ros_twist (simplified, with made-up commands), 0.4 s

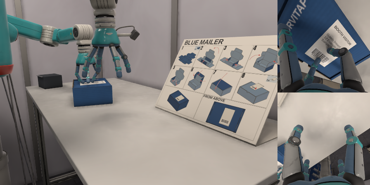R 361 -340 168, 1 1 -100, -100 0 -1, 126, tips 0 -72 123, 73 0 123, 0 73 123, -73 0 123. L 422 7 90, 3 -1 -100, 95 -32 3, 27, tips 0 20 123, 96 0 109, 0 -21 123, -96 0 109. Base. Camera 74 -947 244, 54 82 -21, 83 -55 -2

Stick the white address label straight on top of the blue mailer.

right_twist: {linear: {x: 0.000, y: 0.000, z: 0.000}, angular: {x: 0.00, y: 0.00, z: 0.00}}
right_gripper: {position: 0.126}
right_thumb: {thumb_x: 0.000, thumb_y: 0.000, thumb_z: 0.000}
right_index: {index_x: 0.000, index_y: 0.000, index_z: 0.000}
right_middle: {middle_x: 0.000, middle_y: 0.000, middle_z: 0.000}
right_ring: {ring_x: 0.000, ring_y: 0.000, ring_z: 0.000}
left_twist: {linear: {x: -0.003, y: 0.018, z: 0.061}, angular: {x: -0.01, y: 0.02, z: 0.02}}
left_gripper: {position: 0.026}
left_thumb: {thumb_x: 0.000, thumb_y: 0.001, thumb_z: 0.000}
left_index: {index_x: 0.000, index_y: 0.000, index_z: 0.000}
left_middle: {middle_x: 0.000, middle_y: 0.003, middle_z: -0.001}
left_ring: {ring_x: 0.000, ring_y: 0.000, ring_z: 0.000}
cmd_vel: {linear: {x: 0.000, y: 0.000}, angular: {z: 0.000}}
